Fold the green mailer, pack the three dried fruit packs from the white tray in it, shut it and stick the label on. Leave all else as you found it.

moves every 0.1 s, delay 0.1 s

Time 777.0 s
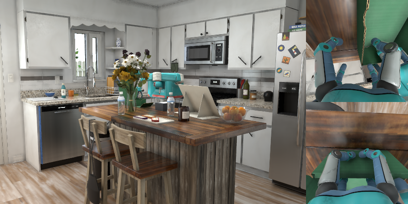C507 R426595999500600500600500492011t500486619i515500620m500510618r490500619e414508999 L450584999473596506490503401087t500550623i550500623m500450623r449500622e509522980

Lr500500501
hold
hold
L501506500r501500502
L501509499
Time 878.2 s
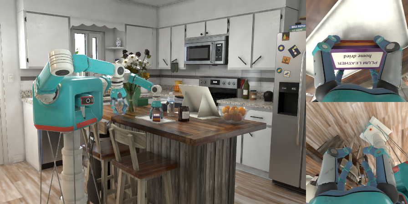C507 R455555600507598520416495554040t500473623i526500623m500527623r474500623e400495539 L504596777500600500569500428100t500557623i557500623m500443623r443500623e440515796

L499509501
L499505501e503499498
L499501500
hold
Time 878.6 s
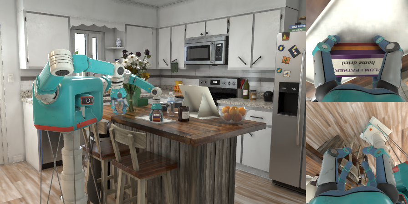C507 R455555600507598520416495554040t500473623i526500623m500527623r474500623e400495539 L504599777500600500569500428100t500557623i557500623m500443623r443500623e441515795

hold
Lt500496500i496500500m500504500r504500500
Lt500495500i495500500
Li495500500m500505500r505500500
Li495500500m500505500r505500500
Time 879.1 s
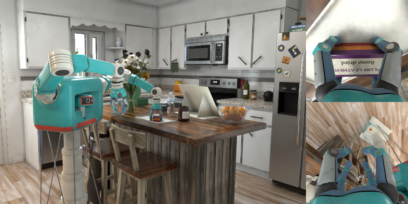C507 R455555600507598520416495554040t500473623i526500623m500527623r474500623e400495539 L504599777500600500569500428093t500553623i553500623m500447623r446500623e440515795

Lt500498500i495500500m500505500r505500500
Li495500500m500505500r505500500
Lt500498500i501500500m500505500r505500500
Lt500497500m500505500r505500500
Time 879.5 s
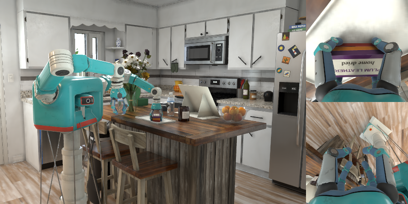C507 R455555600507598520416495554040t500473623i526500623m500527623r474500623e400495539 L504599777500600500569500428085t500551623i551500623m500452623r452500623e440515795

Lt500496500i502500500m500500499r505500500
Lt500498500i495500500m500504500
Lt500492500i485500499m500513499r513500499
Lt500485499i475500497m500523497r522500496
Lt500482498i474500496m500526495r526500495
Lm500524495r524500495
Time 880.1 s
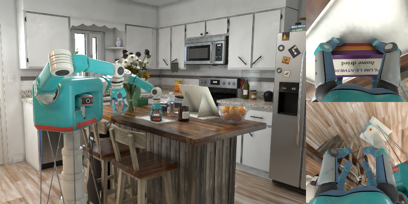C507 R455555600507598520416495554040t500473623i526500623m500527623r474500623e400495539 L504599777500600500569500428079t500548623i548500623m500455623r455500623e440515795

hold
hold
L500489500
L500479500
L499471500
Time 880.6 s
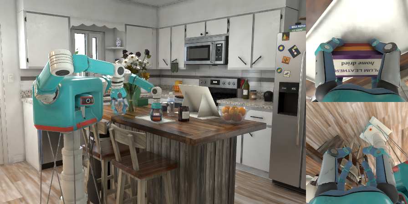C507 R455555600507598520416495554040t500473623i526500623m500527623r474500623e400495539 L504595777500600500569500428078t500548623i548500623m500456623r455500623e440514795

L499466500500501500500
L498464497
L498464491
L495470478500501500500
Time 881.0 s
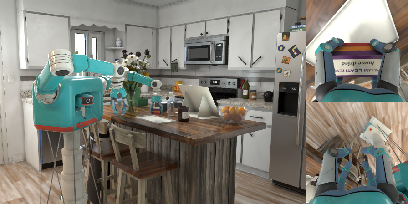C507 R455555600507598520416495554040t500473623i526500623m500527623r474500623e400495539 L503579774500600500569500427078t500548623i548500623m500456623r456500623e436510796

L493476467500502500500
L492484459500503500500
L491490454500504500500
L491492452500504500500
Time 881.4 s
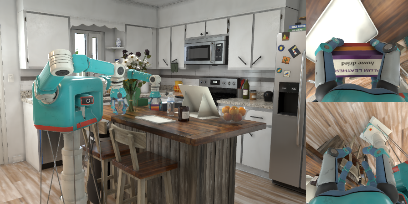C507 R455555600507598520416495554040t500473623i526500623m500527623r474500623e400495539 L500574758500600500565500424078t500548623i548500623m500456623r456500623e439510794

L491492453500503500500
L491492453500503500500
L491493453500504500500
L490493453500504501500e524503484
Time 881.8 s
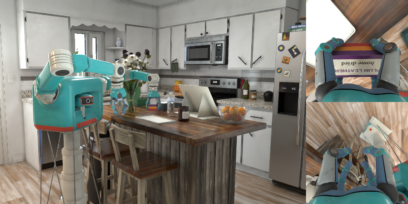C507 R455555600507598520416495554040t500473623i526500623m500527623r474500623e400495539 L497572737501600501561500421078t500548623i548500623m500456623r456500623e448512790

L490492453499503501500e525500480
L491492453499503500500
L491492453500504500500
L491492453500504500500
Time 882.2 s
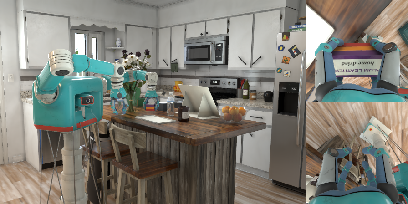C507 R455555600507598520416495554040t500473623i526500623m500527623r474500623e400495539 L494569717500600500557500418078t500548623i548500623m500456623r456500623e459513780

L490492453500503500500
L490492453500503500500i476501496m499523495
L491492453499504500500i476501496m499523495r523501495
L491492454499503500500i476501496m499523495r523501495
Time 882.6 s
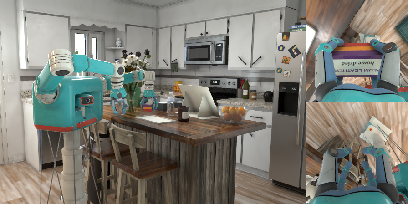C507 R455555600507598520416495554040t500473623i526500623m500527623r474500623e400495539 L490566694500600500552500415078t500548623i548500623m500456623r456500623e470514765

L491492454500503500500i476501496m499523495r523501495
L490493453500504500500i476501496m498523495r523501495
L490493453500504500500i476501496m498523495r523501495e513495456
L490492453500503499500i476501496m498523495r523501495
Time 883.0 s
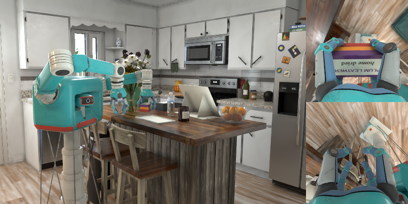C507 R455556600507598520416495554040t500473623i526500623m500527623r474500623e400495539 L486564673500600500548500412078t500548623i548500623m500456623r456500623e478514747

L490492454500503499500i476501496m498523495r523501495
L490492454499503500500i476501496m498523495r523501495
L491492457499503500500i476501496m498523495r523501495
L494494473i476501496m498523495r523501495
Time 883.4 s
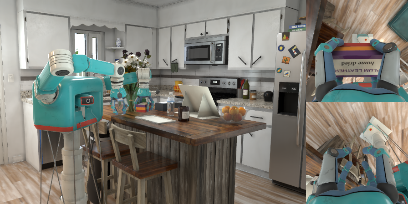C507 R455555600507598520416495554040t500473623i526500623m500527623r474500623e400495539 L483561654500600500544500410078t500548623i548500623m500456623r456500623e480512727

L497497491i476501496m498523495r523501495
Li476501496m498523495r523501495
Li476501496m498523495r523501495
Li476501496m498523495r523501495
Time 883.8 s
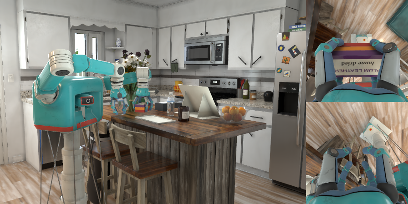C507 R455555600507598520416495554040t500473623i526500623m500527623r474500623e400495539 L483561653500600500544500410078t500548623i548500623m500456623r456500623e480512725

Li476501496m498523495r523501495
Li476501496m498523495r523501495 B500500501
Li476501496m498523495r523501495 B499500504
Li476501496m498523495r523501495 B498500509
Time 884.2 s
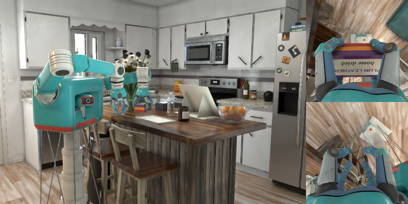C507 R455555600506598520416495554040t500473623i526500623m500527623r474500623e400495539 L483561653500600500544500410078t500548623i548500623m500456623r456500623e480512725

Li476501496m498523495r523501495 B498500514
Li476501496m498523495r523501495 B497501518
Li476501496m498523495r523501495 B496501523
L499498501i476501496m498523495r523501495 B496502528
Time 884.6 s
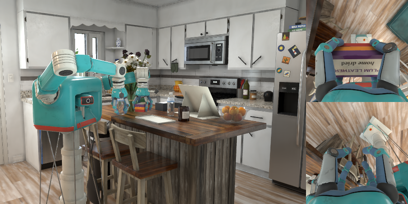C507 R456555604506598520413495550040t500473623i526500623m500527623r474500623e405495540 L482561659500600500548500413078t500548623i548500623m500456623r456500623e475512730

Li476501496m498523495r523501495 B495503532
R500499501 Li476501496m497523495r523501495 B494504535
Li476501496m497523495r523501495 B493505541
Li476501496m497523495r523501495 B492506546
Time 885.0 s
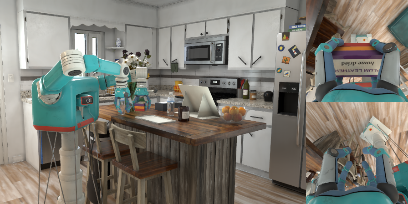C507 R459555612504598520409495542040t500473623i526500623m500527623r474500623e413495543 L479561668500600500556500417078t500548623i548500623m500456623r456500623e466512739

Li476501496m497523495r523501495 B492507553
L499498501i476501496m497523495r523501495 B492509560
R500499501 Li476501496m497523495r523501495 B491510564
Li476501496m497523495r523501495 B490511569
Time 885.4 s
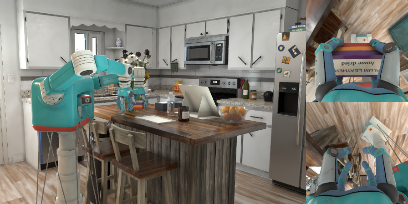C507 R461555624501598521405495529040t500473623i526500623m500527623r474500623e425495549 L474561682500600500567500425078t500548623i548500623m500456623r456500623e452512751

Li476502496m497523495r523501495 B490513575
Li476502496m497523495r523502495 B489515579
R500499501 L500498501i476502496m497523495r523502495 B488517583
L499498500i476502496m497523495r523502495 B487519589
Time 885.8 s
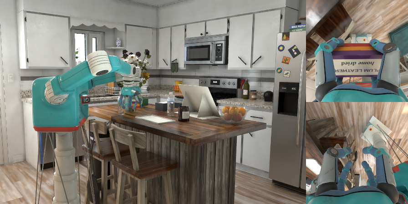C507 R463555641497598521401495510040t500473623i526500623m500527623r474500623e440495560 L464561701500600500580500440078t500548623i548500623m500456623r456500623e431512763

Li476502496m497523495r523502495 B487520593
R500499501 Li476502496m497523495r523502495 B487522599
R500499501500499500500 Li476502496m497523495r523502495 B486525602
Li476502496m497523495r523502495 B485527602
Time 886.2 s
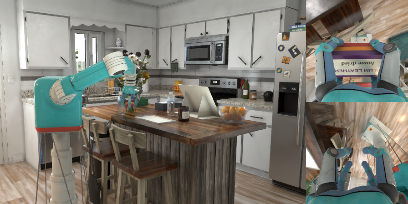C507 R462555661492598519401495487040t500473623i526500623m500527623r474500623e457495576 L449561720500600500591500459078t500548623i548500623m500456623r456500623e405512772

R498498499 L499498500i476502496m497523495r523502495 B485529605
Li476502496m497523495r523502495 B484532608
R500499501 Li476502496m497523495r523502495 B483534612
L499498500i476502496m497523495r523502495 B483537613
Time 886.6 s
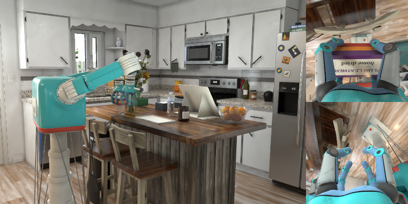C507 R456555679488598517406495467040t500473623i526500623m500527623r474500623e471495598 L432561734500600500598500479078t500548623i548500623m500456623r456500623e374512777

R499499500 Li476502496m497523495r523502495 B483540614
Li476502496m497523495r523502495 B483543614
Li476502496m496523495r523502495 B483545615
Li476502496m496523495r523502495 B483548615
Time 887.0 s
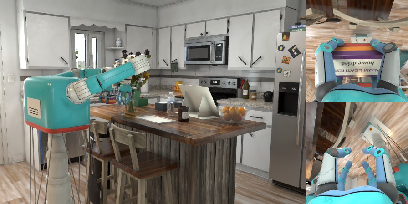C507 R444555703484598513419495441040t500473623i526500623m500527623r474500623e480495625 L405561748500600500600500507078t500548623i548500623m500456623r456500623e341512773

Li476502496m496523495r523502495 B483551614
L499498499i476502496m496523495r523502495 B485554613
Li476502496m496523495r523502495 B488557613
Li477502496m496523495r523502495 B490559614
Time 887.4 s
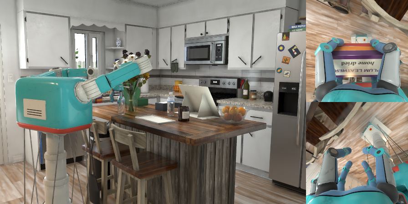C507 R429555716481598509434495425040t500473623i526500623m500527623r474500623e481495652 L381561752500600500596499529078t500548623i548500623m500456623r456500623e309512760

L501499500500500501500i477502496m496523495r523502495 B492561613
L500499500i477502496m496523495r523502495 B493563612
Li477502496m496523495r524502495 B493565610
L499498500i477502496m496523495r524502495 B494568602
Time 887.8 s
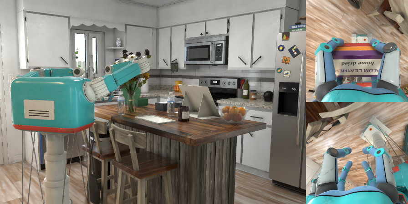C507 R406555733479598503459495409040t500473623i526500623m500527623r474500623e476495684 L349561753500600500583500556078t500548623i548500623m500456623r456500623e282512742

Li477502496m496523495r524502495 B494571596
Li477502496m496523495r524502495 B495574584
L499499501i477502496m496523495r524502495 B495577561
L503498499i477502497m496523496r524502495 B494580552
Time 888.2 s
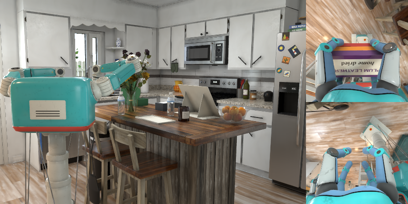C507 R387556742480598499479494402040t500473623i526500623m500527623r474500623e465495712 L327562750500600500569500573078t500548623i548500623m500456623r456500623e262512721

Li477502497m496523496r524502495 B490580579
Li477502497m496523496r524502495 B490581594
Li477502496m496523495r524502495 B491582593
R499500502 L499500502i477502496m496523495r524502495 B492583591
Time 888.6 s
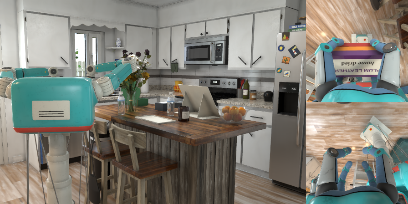C507 R369555744480598495499495400040t500473623i526500623m500527623r474500623e451495729 L309561740500600500554500584078t500548623i548500623m500456623r456500623e251512700

Li477502497m496523496r524502495 B495586570
Li477502497m496523496r524502495 B497591534
R503499501500501500500 L503498501i477502497m496523496r524502495 B495593525
L504497499i477502497m496523496r524502495 B493595529
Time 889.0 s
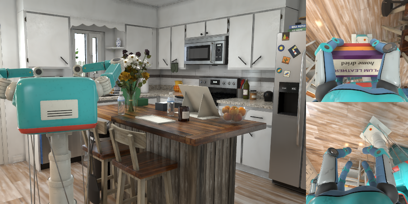C507 R354556747481598492514494401040t500473623i526500623m500527623r474500623e436495745 L296561733500600499539501592078t500548623i548500623m500456623r456500623e243512683

Li477502497m496523496r524502495 B489593555
R498498496 Li477502496m496523495r524502495 B490594566
Li477502496m496523495r524502495 B492595564
L496500501i477502497m496523496r524502495 B495595544
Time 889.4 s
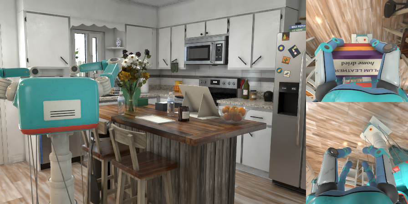C507 R334555743483598489533495406040t500473623i526500623m500527623r474500623e419495756 L279561719500600500521500598078t500548623i548500623m500456623r456500623e239512664

R501499501 L501499501i477502497m496523496r524502495 B498597512
R506498500 Li477502497m496523496r524502495 B497600498
Li477502497m496523496r524502495 B495601494
Li477502497m496523496r524502495 B494601498
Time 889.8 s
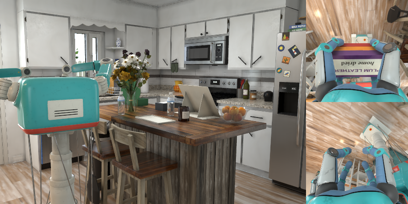C507 R335555744483598489531495405040t500473623i526500623m500527623r474500623e417495758 L280561721500600500523500597078t500548623i548500623m500456623r456500623e238512663

Li477502497m496522496r524502495 B490598527
Li477502497m496522496r524502495 B492598531
Li477502497m496523496r524502495 B495598530
Li477502497m496523496r524502495 B503599508
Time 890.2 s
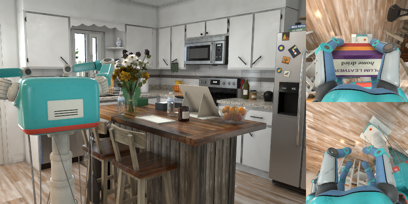C507 R327555742484598488540495408040t500473623i526500623m500527623r474500623e408495763 L274561714500600500514500599078t500548623i548500623m500456623r456500623e237512653

Li477502497m496522496r524502495 B510600481
L504498503500501500500i478502497m496522496r524502495 B512600477
R503498498 Li478503497m496522496r524502495 B516600477
Li478503497m496522496r524502495 B520599477
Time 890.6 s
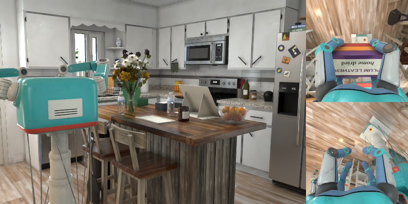C507 R322555749484598487540495408040t500473623i526500623m500527623r474500623e402495769 L269561721500600500514500599078t500548623i548500623m500456623r456500623e232512659

Li478503497m496522496r524502495 B525599477
Li478503497m496522496r524502495 B530598477
Li478503497m496522496r524502495 B535597477
Li478503497m496522496r525502495 B539596477
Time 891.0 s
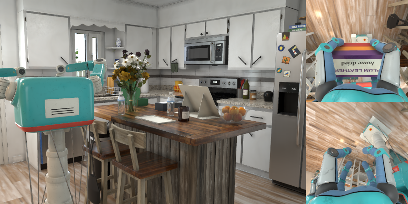C507 R312555762484598487540495408040t500473623i526500623m500527623r474500623e393495781 L259561734500600500514500599078t500548623i548500623m500456623r456500623e223512671

Li478503497m495522496r525503495 B544595477
Li478503497m495522496r525503495 B548594477
R500499501 Li478503497m495522496r524503495 B551593476
Li478503497m495522496r524503495 B555592476
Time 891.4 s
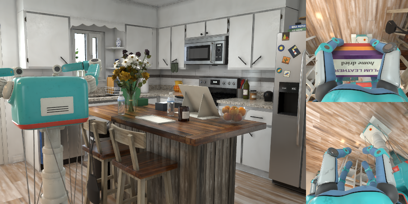C507 R300555778484598487540495408040t500473623i526500623m500527623r474500623e380495799 L247561750500600500514500599078t500548623i548500623m500456623r456500623e210512688

L501498499i478503497m495522496r524503495 B558591476
Li478503497m495522496r525503495 B561590476
Li478503497m495522496r525503495 B564589476
Li478503497m495522496r525503495 B566587476
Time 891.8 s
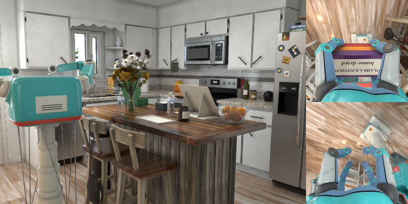C507 R281555803484598487540495408040t500473623i526500623m500527623r474500623e363495821 L228561775500600500514500599078t500548623i548500623m500456623r456500623e193512711

Li478503497m495522496r525503495 B567586476
Li478503497m495522496r525503495 B569585476
Li478503497m495522496r525503495 B570583476
Li478503497m495522496r525503495 B571582476
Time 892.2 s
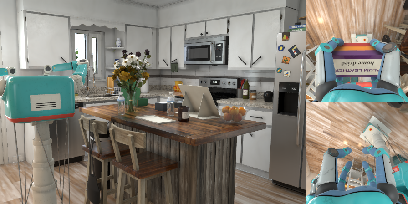C507 R264555825484598487540495408040t500473623i526500623m500527623r474500623e344495846 L211561797500600500514500599078t500548623i548500623m500456623r456500623e174512736

R501499499 Li478503497m495522496r525503495 B571581476
Li478503497m495522496r525503495 B571579476
Li478503497m495522496r525503495 B571578476
Li478503497m495522496r525503495 B570577476
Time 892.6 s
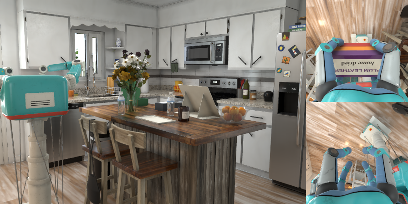C507 R245555851484598487540495408040t500473623i526500623m500527623r474500623e324495872 L192561823500600500514500599078t500548623i548500623m500456623r456500623e154512762

Li478503497m495522496r525503495 B569575476
Li478503497m495522496r525503495 B567574476
Li478503497m495522496r525503495 B565573476
Li478503497m495522496r525503495 B563572475
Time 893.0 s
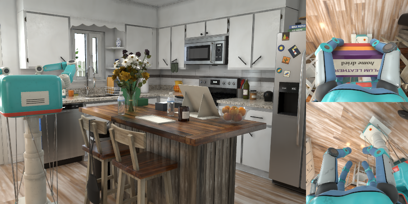C507 R224555879484598487540495408040t500473623i526500623m500527623r474500623e306495896 L171561850500600500514500599078t500548623i548500623m500456623r456500623e136512786

Li478503497m495522496r525503495 B561570475
Li478503497m495522496r525503495 B558569475
L502498499i478503497m495522496r525503495 B554568475
R502498499 Li478503497m495522496r525503495 B551567475
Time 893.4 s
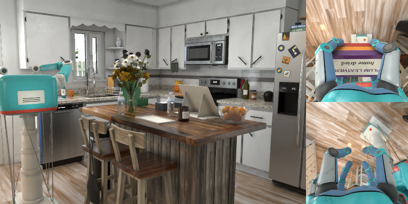C507 R208555899484598487540495408040t500473623i526500623m500527623r474500623e290495918 L155561871500600500514500599078t500548623i548500623m500456623r456500623e120512807

Li478503497m495522496r525503495 B547566475
Li478503497m495522496r525503495 B543566475
Li478503497m495522496r525503495 B539565475
Li478503497m495522496r525503495 B534564475
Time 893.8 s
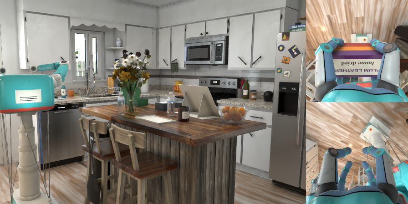C507 R196555915484598487540495408040t500473623i526500623m500527623r474500623e277495934 L143561887500600500514500599078t500548623i548500623m500456623r456500623e107512824

Li479503497m495522496r525503495 B530564475
Li479503497m495522496r525503495 B525563475
Li479503497m495522496r525503495 B520563475
Li479503497m495522496r525503495 B515562475
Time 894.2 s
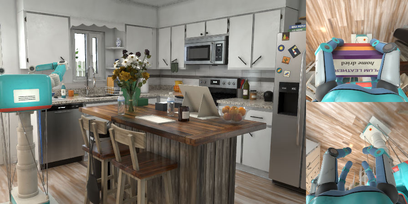C507 R190555923484598487540495408040t500473623i526500623m500527623r474500623e270495944 L137561895500600500514500599078t500548623i548500623m500456623r456500623e100512834

Lt500483498i479503497m495522496r525503495 B510562475
Li479503497m495522496r525503495 B505562475
Li479503497m495522496r525503495
Li479503497m495522496r525503495
